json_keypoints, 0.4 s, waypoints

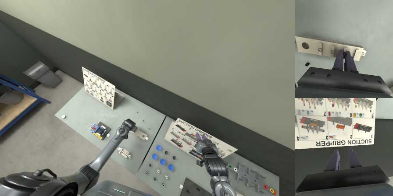R 363 -300 314, 71 0 -71, 0 100 -1, 30. L 323 184 38, 0 0 -100, 26 96 0, 11. Base. Head 15 64. Camera 220 16 992, 42 11 -90, 26 -97 0
{"right": {"points": [278.5, -299.8, 399.1, 363.4, -324.8, 314.3, 363.2, -275.1, 314.1]}, "left": {"points": [322.1, 183.8, 157.8, 326.6, 198.9, 37.8, 318.4, 169.0, 37.8]}, "base": [0.0, 0.0, 0.000], "head": [0.262, 1.117]}

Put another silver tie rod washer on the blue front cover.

{"right": {"points": [278.5, -299.7, 479.0, 363.4, -324.6, 394.2, 363.2, -274.9, 393.9]}, "left": {"points": [321.1, 189.2, 246.4, 325.0, 202.9, 126.4, 318.0, 175.7, 126.4]}, "base": [0.1, 0.1, 0.000], "head": [0.264, 1.117]}
